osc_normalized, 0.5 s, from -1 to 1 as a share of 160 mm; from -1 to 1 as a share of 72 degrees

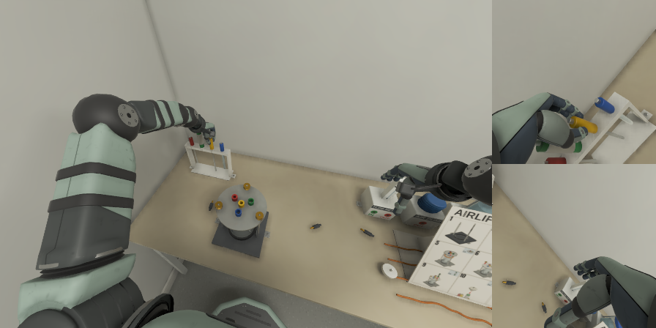R 455 -248 361, 1 0 -100, 100 0 1, 81, tips 13 -10 103, 18 89 104, 3 90 105, -11 90 102. L 669 339 218, 0 1 -100, -100 1 0, 11, tips 13 -27 104, 20 -51 106, 5 -51 105, -8 -34 52. Base. Camera 132 22 717, 65 19 -73, 28 -96 0

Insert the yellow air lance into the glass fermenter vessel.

[0.000, 0.000, 0.000, 0.000, 0.000, 0.000, -1.00, 0.000, 0.000, 0.000, 0.000, 0.000, 0.000, 0.000, 0.000, 0.000, 0.000, 0.000, 0.000, 0.001, 0.005, 0.264, 0.000, 0.000, 0.000, 1.00, 0.001, 0.012, 0.007, -0.001, -0.007, 0.000, 0.000, 0.000, 0.000, 0.000, 0.000, -0.013, 0.000, 0.000, 0.000]
